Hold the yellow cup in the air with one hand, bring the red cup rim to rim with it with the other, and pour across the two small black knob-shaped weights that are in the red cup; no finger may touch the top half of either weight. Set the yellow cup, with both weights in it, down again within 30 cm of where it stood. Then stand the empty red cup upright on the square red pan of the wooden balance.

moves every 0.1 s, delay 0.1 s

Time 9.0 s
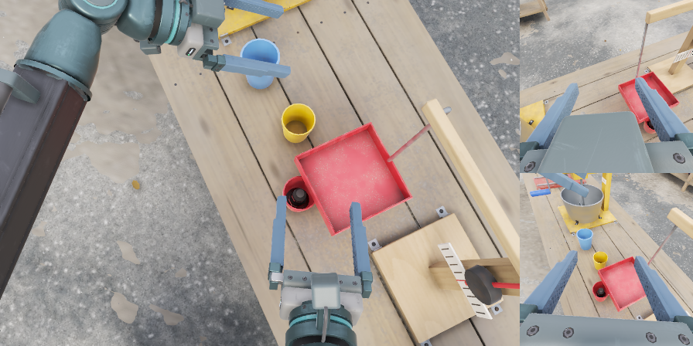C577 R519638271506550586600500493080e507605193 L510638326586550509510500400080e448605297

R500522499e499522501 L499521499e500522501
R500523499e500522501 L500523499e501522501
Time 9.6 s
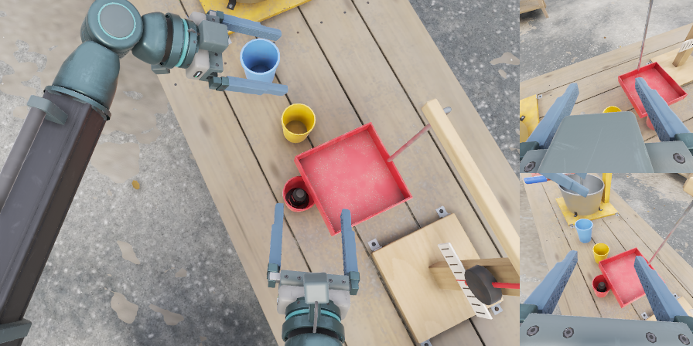C577 R519653271506550586600500493080e507620193 L510653326586550509510500400080e448620297

R500523499e499522501 L500523499e501522502
R500523499e499522501 L500523499e501522502
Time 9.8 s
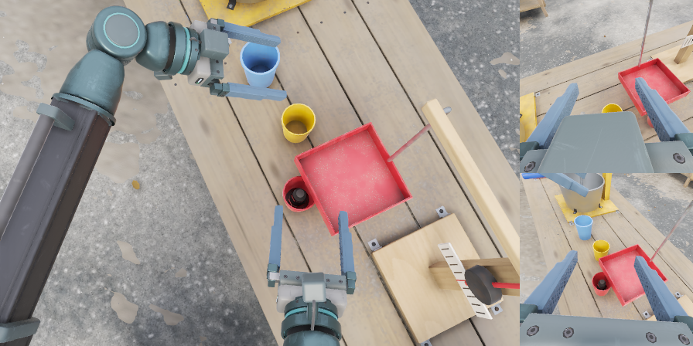C577 R519659271506550586600500493080e507627193 L510659326586550509510500400080e448627297

R500521499e499522500 L500521499e500522501
R499522499e499522500 L500521499e500522501
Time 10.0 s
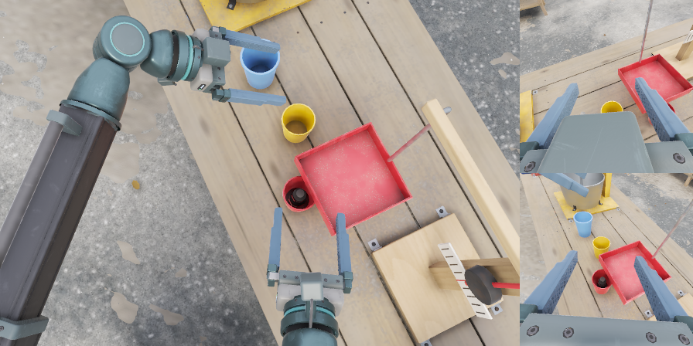C577 R519664271506550586600500493080e507632193 L510664326586550509510500400080e448632297

R499522499e499522501 L500522499e500522502
R500523499e499522501 L500522499e500522502
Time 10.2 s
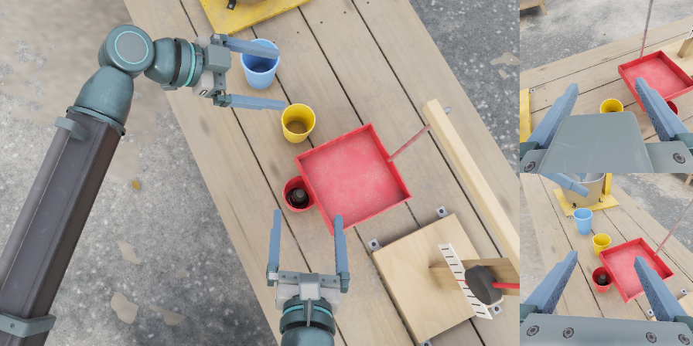C577 R518669271506550586600500493080e507637192 L510669326586550509510500400080e448637297

R500523499e500522501 L500522499e500522502
R500522499e500522501 L499522499e500522502
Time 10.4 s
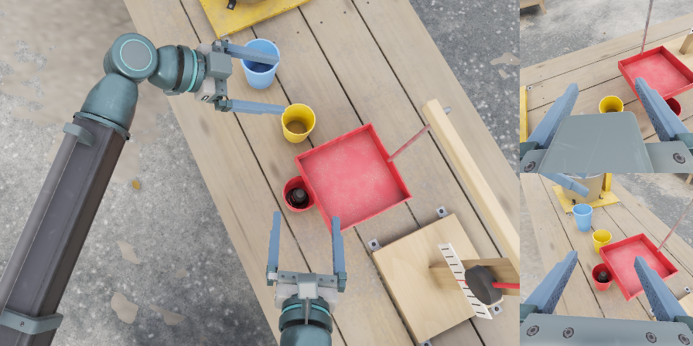C577 R519674271506550586600500493080e507642193 L510674326586550509510500400080e448642297

R500521499e499522501 L499522499e500522502
R500523499e499522501 L500523499e501522502
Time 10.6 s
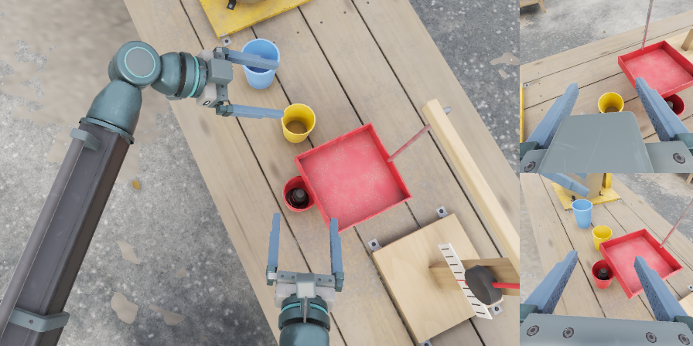C577 R519678271506550586600500493080e507645193 L510678326586550509510500400080e448645297

R500522499e499522501 L500522499e501522502
R500522499e499522501 L500522499e500522502
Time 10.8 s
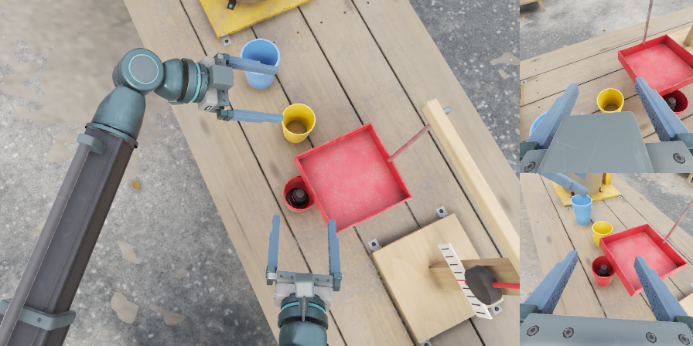C577 R519684271506550586600500493080e507652192 L510684326586550509510500400080e448652297

R500522499e499522501 L499521500e500522502
R500523500e499522501 L500522500e500522502
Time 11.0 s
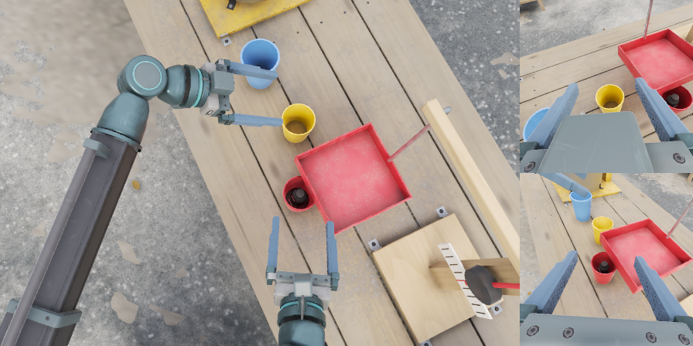C577 R519688271506550586600500493080e507655192 L510688326586550509510500400080e448655297

R499523500e499522501 L500522499e501522502
R499523499e499522501 L500522499e501522501
